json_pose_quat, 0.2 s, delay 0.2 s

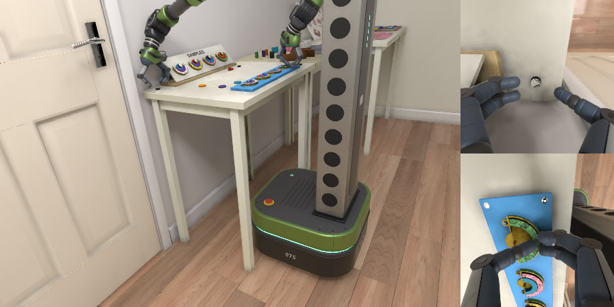R 168 -148 817, 2 -1 -100, -100 0 -2, 2, tips 0 -10 129, 12 9 131, -12 9 131. L 566 297 820, 3 -3 -100, 10 99 -3, 48, tips 0 33 130, 12 -32 131, -12 -32 131. Base. Camera -400 1168 1087, 53 -73 -44, -83 -55 -9
{"right": {"position": [0.168, -0.148, 0.817], "rotation": [0.006, -0.706, 0.709, -0.010], "gripper": 0.002, "thumb": [0.000, -0.010, 0.129], "index": [0.012, 0.009, 0.131], "middle": [-0.012, 0.009, 0.131]}, "left": {"position": [0.566, 0.297, 0.820], "rotation": [0.015, 0.049, 0.999, -0.016], "gripper": 0.048, "thumb": [0.000, 0.033, 0.130], "index": [0.012, -0.032, 0.131], "middle": [-0.012, -0.032, 0.131]}, "base": [0.000, 0.000, 0.000]}

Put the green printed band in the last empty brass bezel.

{"right": {"position": [0.167, -0.149, 0.816], "rotation": [0.006, -0.705, 0.709, -0.009], "gripper": 0.000, "thumb": [0.000, 0.001, 0.123], "index": [0.012, 0.002, 0.128], "middle": [-0.012, 0.000, 0.126]}, "left": {"position": [0.567, 0.298, 0.808], "rotation": [-0.003, 0.127, 0.992, 0.000], "gripper": 0.049, "middle": [-0.012, -0.034, 0.131]}}
